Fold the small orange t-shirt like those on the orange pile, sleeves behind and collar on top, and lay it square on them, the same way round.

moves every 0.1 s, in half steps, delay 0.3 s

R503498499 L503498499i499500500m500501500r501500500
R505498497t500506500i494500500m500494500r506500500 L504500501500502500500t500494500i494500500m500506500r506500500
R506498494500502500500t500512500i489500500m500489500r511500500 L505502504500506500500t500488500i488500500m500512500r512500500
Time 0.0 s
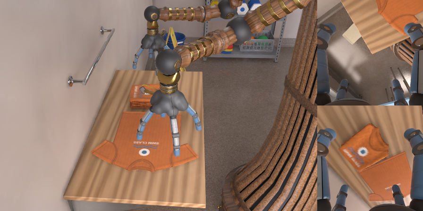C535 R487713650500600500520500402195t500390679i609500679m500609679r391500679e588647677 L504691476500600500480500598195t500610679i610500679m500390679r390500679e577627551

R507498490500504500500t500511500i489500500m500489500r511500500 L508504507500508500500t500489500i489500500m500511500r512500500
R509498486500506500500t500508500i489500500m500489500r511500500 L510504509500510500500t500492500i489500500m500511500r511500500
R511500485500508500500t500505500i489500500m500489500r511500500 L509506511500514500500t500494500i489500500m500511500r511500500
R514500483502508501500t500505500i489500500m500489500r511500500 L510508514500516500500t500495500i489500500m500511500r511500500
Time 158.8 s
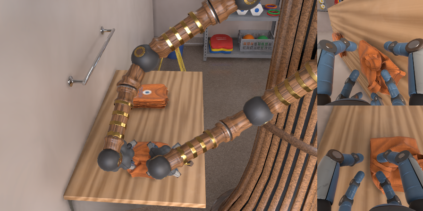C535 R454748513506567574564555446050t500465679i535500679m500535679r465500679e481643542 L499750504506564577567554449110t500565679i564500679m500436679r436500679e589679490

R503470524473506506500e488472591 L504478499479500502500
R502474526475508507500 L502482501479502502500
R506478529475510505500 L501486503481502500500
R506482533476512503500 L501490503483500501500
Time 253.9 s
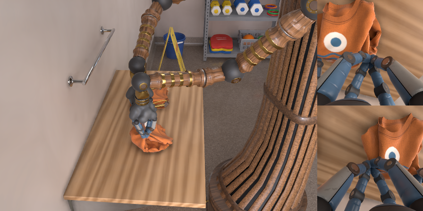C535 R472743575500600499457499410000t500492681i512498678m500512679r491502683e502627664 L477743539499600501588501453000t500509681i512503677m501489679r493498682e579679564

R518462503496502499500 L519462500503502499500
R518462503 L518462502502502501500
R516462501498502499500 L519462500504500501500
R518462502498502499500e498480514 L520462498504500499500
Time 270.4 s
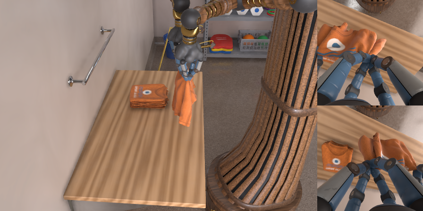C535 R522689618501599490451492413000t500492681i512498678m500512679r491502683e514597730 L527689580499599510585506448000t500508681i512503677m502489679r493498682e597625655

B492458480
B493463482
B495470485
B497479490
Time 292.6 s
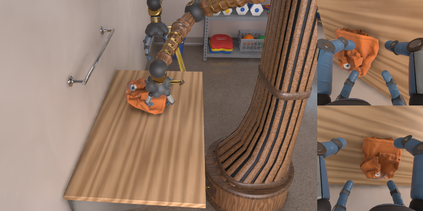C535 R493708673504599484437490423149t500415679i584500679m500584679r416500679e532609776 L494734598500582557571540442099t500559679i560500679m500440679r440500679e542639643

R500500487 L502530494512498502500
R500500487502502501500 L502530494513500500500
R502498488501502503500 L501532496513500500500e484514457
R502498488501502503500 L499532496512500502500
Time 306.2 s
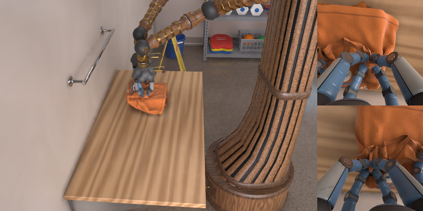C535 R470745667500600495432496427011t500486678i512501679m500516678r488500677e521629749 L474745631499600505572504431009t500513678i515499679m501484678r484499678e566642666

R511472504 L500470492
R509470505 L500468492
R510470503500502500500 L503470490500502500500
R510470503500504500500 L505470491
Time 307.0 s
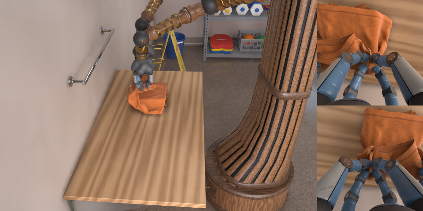C535 R473733669500600495432496427011t500486678i512501679m500516678r488500677e521621755 L474733628500600505573503431009t500513678i515499679m501484678r484499678e565636668

R508478502500502500500 L507478492
R506482502 L507482492500502500500
R504486501501502498500 L504488493
hold
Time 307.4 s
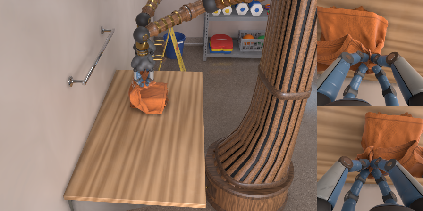C535 R474728670499600494431496428011t500486678i512501679m500516678r488500677e522617758 L474728626500600505572504430009t500513678i515499679m501484678r484499678e565634670

hold
hold
hold
hold
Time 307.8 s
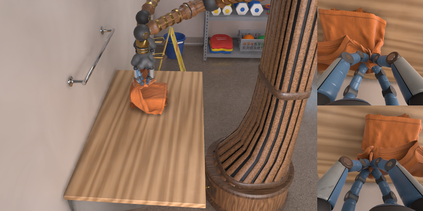C535 R474726670500600495430496429011t500486678i512501679m500516678r488500677e522617759 L474726625500600505571503430009t500513678i515499679m501484678r484499678e565633670

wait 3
Le485478500
L503498497e476454503
Le474450502
Le475452500
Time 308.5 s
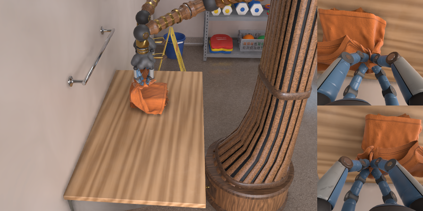C535 R474726670500600495430496429011t500486678i512501679m500516678r488500677e522617759 L475726625500600505571503430009t500513678i515499679m501484678r484499678e565631670

Le473450498
Le472450495
Le473452494
Le475454492
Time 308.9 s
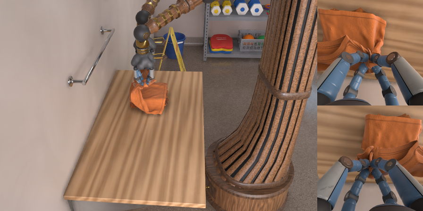C535 R474726670500600495430496429011t500486678i512501679m500516678r488500677e522617759 L475726625500600505571504430009t500513678i515499679m501484678r484499678e560620671

R503496499 L503496499e478458491
R505490497 L504490499e489484494
R505484497 L505484497e502502501
R507478498 L509478499e505502504
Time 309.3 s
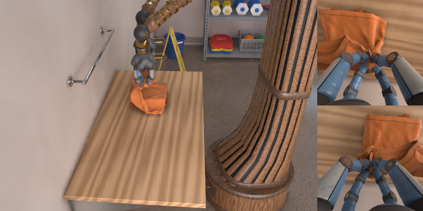C535 R474726670500600495430496429011t500486678i512501679m500516678r488500677e522617759 L474726626500600505571504430009t500513678i515499679m501484678r484499678e555609671

R509472499 L507472498
R509464497 L509466497
R510460495 L513460498
R514456494502498501500 L516456497
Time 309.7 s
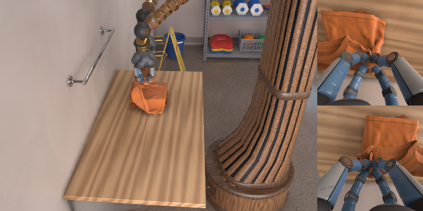C535 R476721670500600495430496429011t500486678i512501679m500516678r488500677e522614760 L476721625500600505571504430009t500513678i515499679m501484678r484499678e557608672

R518454495e498472506 L518454495500498500500e504472508
R518452495e498470506 L520454498
R519454493e500476506 L520456498
R519456491e500478506 L520456496
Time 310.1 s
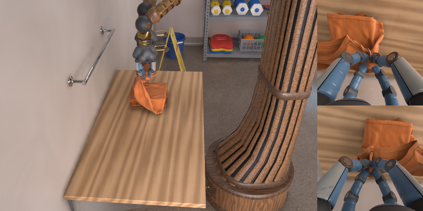C535 R478713670500600495431496428011t500486678i512501679m500516678r488500677e522609762 L478713625500600505572504430009t500513678i515499679m501484678r484499678e560602675

R521458492500498500500e500478506 L523458495
R521460492 L524460497500498500500
R523460493 L525460495
R525462493 L527462494500498500500
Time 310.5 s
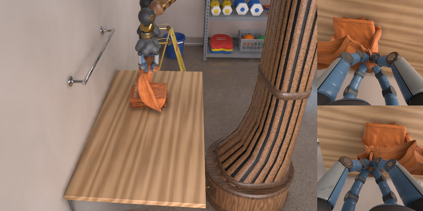C535 R482703668499600495431496428011t500486678i512501679m500516678r488500677e522603763 L482703625499600505572504430009t500513678i515499679m501484678r484499678e563595678

R528464492499498502500 L529462494
R528464492 L532464493e516474509
R530464491e503478509 L532464493501500503500
R533464489500498500500 L534466492501498503500
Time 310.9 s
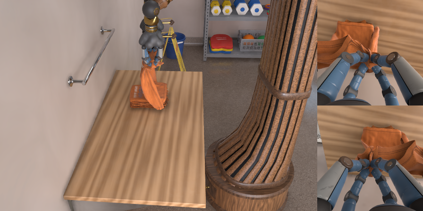C535 R487694667498600495432495427011t500486678i512501679m500516678r488500677e523599765 L489694624499600505573504432009t500513678i515499679m501484678r484499678e568590681

R535464490499498502500 L537466491
R537468491 L537466489500498500500
R538468491499500502500 L539468489
R539470489499498502500 L541470490501500503500e520474509
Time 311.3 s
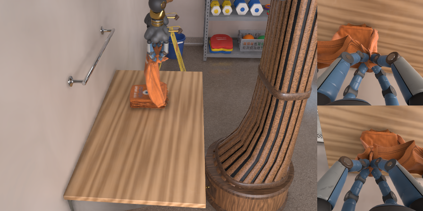C535 R494687666497600494433493426011t500486678i512501679m500516678r488500677e524594767 L496687623497600506573506432009t500513678i515499679m501484678r484499678e573584683

R539470489 L542470488
R539474489 L542474488500498500500
R537478491500500500500 L537478489500498500500
R530480491 L530482491
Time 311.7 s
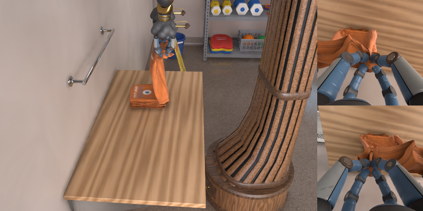C535 R501681664496600493433492426011t500486678i512501679m500516678r488500677e525590768 L503681621495600506574508433009t500513678i515499679m501484678r484499678e578579685

R526484491500498500500e500488500 L528484492
R521488494 L521488492500498500500
R516492495 L516492495
L509496497500500500500
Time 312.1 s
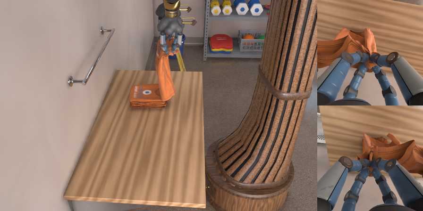C535 R508677663495600493434492425011t500486678i512501679m500516678r488500677e525588768 L510676619495600506574508433009t500513678i515499679m501484678r484499678e583576687

R505498497
R503498499
R503498499499500502500
hold
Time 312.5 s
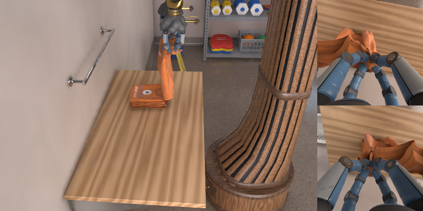C535 R509676662495600493434492425011t500486678i512501679m500516678r488500677e525587768 L511676619495600506575508434009t500513678i515499679m501484678r484499678e584576687

hold
hold
hold
B499500500
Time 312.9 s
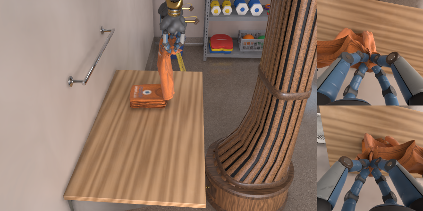C535 R509676662495600493434491425011t500486678i512501679m500516678r488500677e525587768 L512676619495600506575508434009t500513678i515499679m501484678r484499678e584576687

B493502499
B482506497
B470510496
L514494494501500503500 B459514495
B450517494
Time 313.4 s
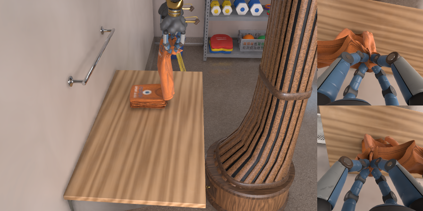C535 R512677662495600493434491426011t500486678i512501679m500516678r488500677e529587768 L514677619495600506574507433009t500513678i515499679m501484678r484499678e588575687

L508496496 B444519493
B441520493
B442520493
L496502499 B446519493
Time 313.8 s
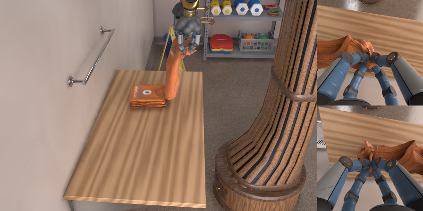C535 R535676658494600493432491427011t500486678i512501679m500516678r488500677e552587764 L536676615494600507573509432009t500513678i515499679m501484678r484499678e610575682

B452517494
B460513495
B470510496
R498500499 B483506498
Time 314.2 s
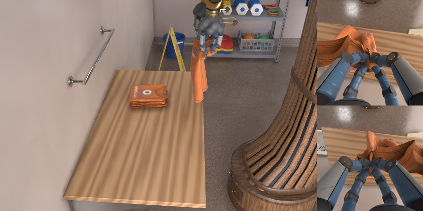C535 R562676654494600493431491428011t500486678i512501679m500516678r488500677e579588759 L562676610495600507572509431009t500513678i515499679m501484678r484499678e634576676

B494503499
B500507499
B502516498
B502526497
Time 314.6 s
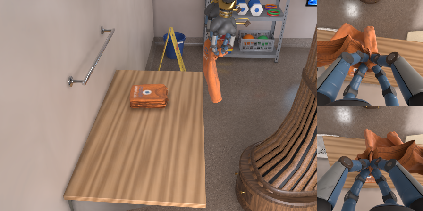C535 R568676652494600493430491429011t500486678i512501679m500516678r488500677e589588758 L568676609494600507571509430009t500513678i515499679m501484678r484499678e643576674

B502535497
B502543496
B502550495
B503556494
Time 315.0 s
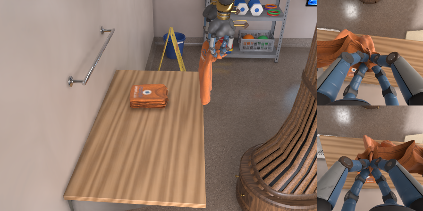C535 R567676644494600493430491429011t500486678i512501679m500516678r488500677e588587747 L566676600495600506571508430009t500513678i515499679m501484678r484499678e642575664

B504561493
B504565492
B504567492
B504569493
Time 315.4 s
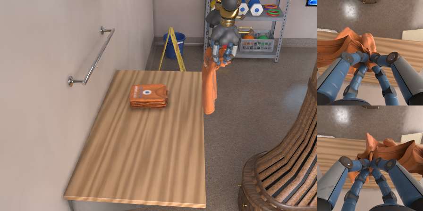C535 R567676618494600493428491431011t500486678i512501679m500516678r488500677e590587726 L565676575495600507569508428009t500513678i515499679m501484678r484499678e642575641

B504569493
B504567493
B504563493
B504559493
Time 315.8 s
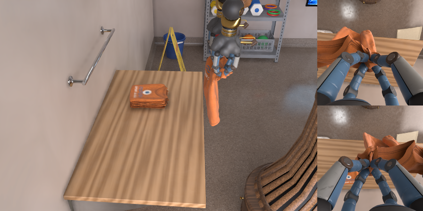C535 R565676594494600493427491432011t500486678i512501679m500516678r488500677e591587698 L563676551495600507568509427009t500513678i515499679m501484678r484499678e642575612

B503554494
B502547495
B502539496
B502531496
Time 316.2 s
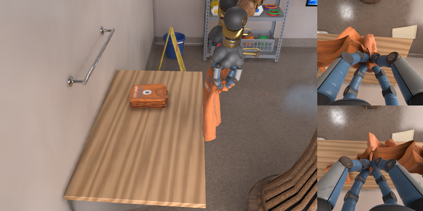C535 R563676569494600494425491434011t500486678i512501679m500516678r488500677e592587675 L560676525495600507566509425009t500513678i515498679m501484678r484499678e641575587

B501522497
B501513499
hold
hold
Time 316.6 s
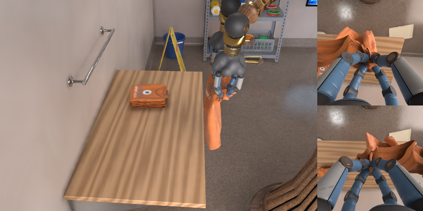C535 R562676558494600494425491435011t500486678i512501679m500516678r488500677e592587662 L559676515495600508565509425009t500513678i515498679m501484678r484499678e640575574

hold
hold
hold
hold
